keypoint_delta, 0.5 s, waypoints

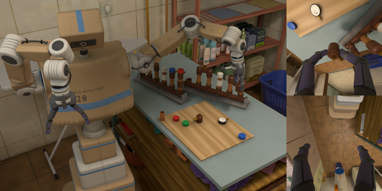R -305 710 932, 0 100 0, 94 0 35, 126, tips 0 -74 146, 0 74 147. L 471 850 1414, 18 98 0, -12 2 99, 25, tips 0 20 145, 0 -22 146. Base. Camera 1826, -2 53 85, 100 4 0

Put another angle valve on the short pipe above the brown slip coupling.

R500500500 L543476584498500492506500524t500459473i500556455 B500500499
